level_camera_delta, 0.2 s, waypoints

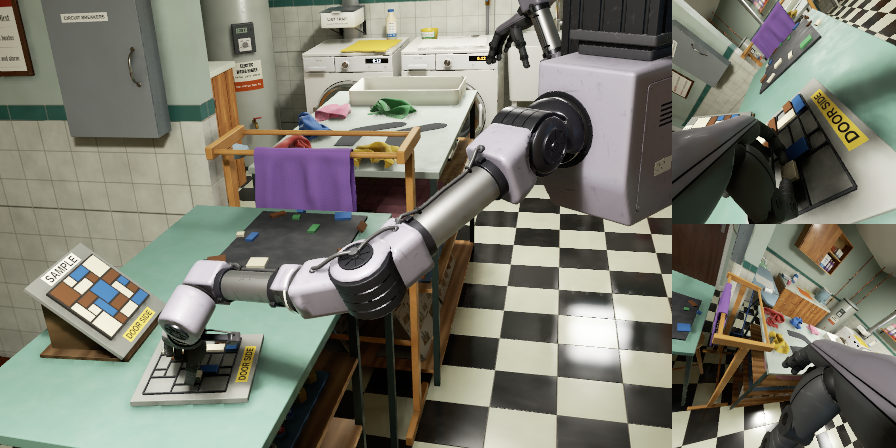R 438 381 1942, 0 100 0, -62 0 79, 96, tips 15 -12 123, 26 105 124, 5 106 125, -16 106 122, -40 102 103. L -323 759 1118, -21 98 1, 13 4 -99, 9, tips 15 -28 108, 22 -59 110, 5 -45 63, -12 -43 56, -28 -39 51. Base. Camera 783, -3 39 92, 100 7 0

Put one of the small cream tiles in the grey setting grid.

L502502500500500500491t501493498i500507496m500500500r500500500l500500500 B500500500
